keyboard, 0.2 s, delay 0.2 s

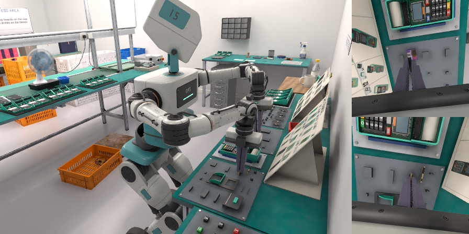R 247 582 833, 0 100 0, 86 0 -51, 2. L 378 527 1057, 8 100 -5, -85 10 51, 7. Base. Camera 1361, -1 39 92, 100 3 0

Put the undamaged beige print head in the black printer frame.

R> d8 r20 w15 L> x1
